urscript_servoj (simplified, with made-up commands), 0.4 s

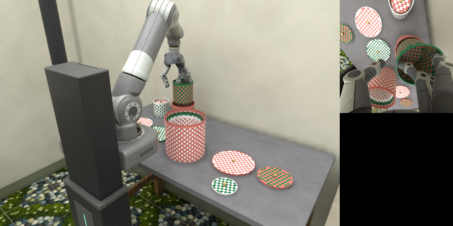R joints 4 34 35 85 -42 82 34, 613 210 274, -4 1 -100, 92 -40 -4, 28, tips 0 -42 176, 30 95 176, 0 9 176, -30 95 175. Torso joints 774. Base. Camera -487 -698 718, 69 60 -41, 64 -77 -3
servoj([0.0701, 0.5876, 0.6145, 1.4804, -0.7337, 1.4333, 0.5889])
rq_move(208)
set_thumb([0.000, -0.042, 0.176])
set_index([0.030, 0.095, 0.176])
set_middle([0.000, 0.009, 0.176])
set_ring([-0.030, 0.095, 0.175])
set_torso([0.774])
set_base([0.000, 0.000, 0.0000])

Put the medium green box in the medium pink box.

servoj([0.0702, 0.5936, 0.6129, 1.4907, -0.7286, 1.4097, 0.6003])
rq_move(233)
set_index([0.030, 0.105, 0.171])
set_middle([0.000, -0.006, 0.169])
set_ring([-0.030, 0.104, 0.171])
set_base([0.000, 0.000, -0.0005])
